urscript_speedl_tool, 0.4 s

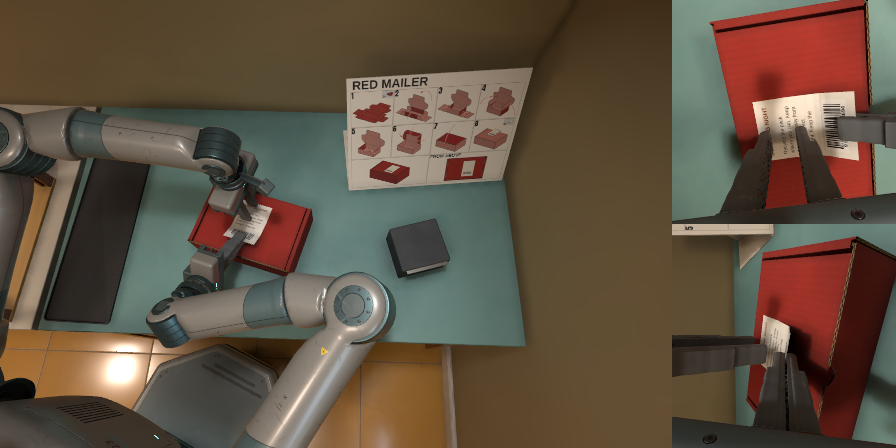R -224 848 277, 25 57 78, -17 82 -54, 0. L -207 844 348, -1 100 -1, -31 -1 -95, 27. Base. Camera 1759, 0 94 35, 100 0 0

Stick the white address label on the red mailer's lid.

speedl(in_tool([0.000, 0.002, 0.000, 0.00, 0.00, 0.00]), a=5) # right
rq_move(255) # right
speedl(in_tool([0.002, 0.002, 0.036, 0.00, 0.00, 0.00]), a=5) # left
rq_move(201) # left
set_base([0.000, 0.000, 0.000])
